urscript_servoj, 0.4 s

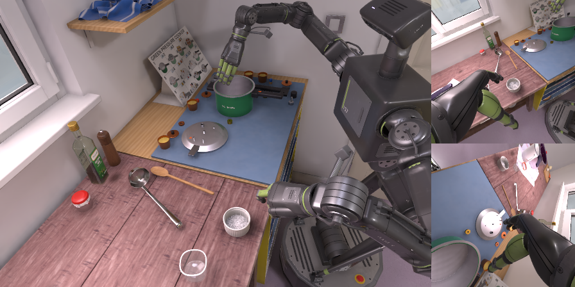R joints 132 63 -113 100 110 -73 -46, 481 -316 288, 27 -35 -90, 31 91 -26, 96, tips 15 -12 123, 21 106 124, 4 106 125, -13 107 122, -28 104 102. L joints 51 76 -17 100 110 -90 1, 404 351 281, -17 -30 -94, -86 50 -1, 96, tips 15 12 123, 23 -106 124, 6 -106 125, -10 -40 66, -21 -39 60. Torso joints 450. Base. Camera 558 769 877, 1 -74 -67, -100 5 -7
servoj([2.3045, 1.1055, -1.9710, 1.7395, 1.9191, -1.2738, -0.8011]) # right
rq_move(0) # right
set_thumb([0.015, -0.012, 0.123]) # right
set_index([0.021, 0.106, 0.124]) # right
set_middle([0.004, 0.106, 0.125]) # right
set_ring([-0.013, 0.107, 0.122]) # right
set_little([-0.028, 0.104, 0.102]) # right
servoj([0.8838, 1.3214, -0.2913, 1.7492, 1.9165, -1.5737, 0.0256]) # left
rq_move(0) # left
set_thumb([0.015, 0.012, 0.123]) # left
set_index([0.023, -0.106, 0.124]) # left
set_middle([0.006, -0.106, 0.125]) # left
set_ring([-0.010, -0.040, 0.066]) # left
set_little([-0.021, -0.039, 0.060]) # left
set_torso([0.450])
set_base([0.000, 0.000, 0.0000])

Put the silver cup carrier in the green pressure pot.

servoj([2.2701, 1.1700, -1.9165, 1.6364, 2.1760, -1.4359, -0.8863]) # right
set_middle([0.005, -0.106, 0.125]) # left
set_base([0.000, 0.000, -0.0002])
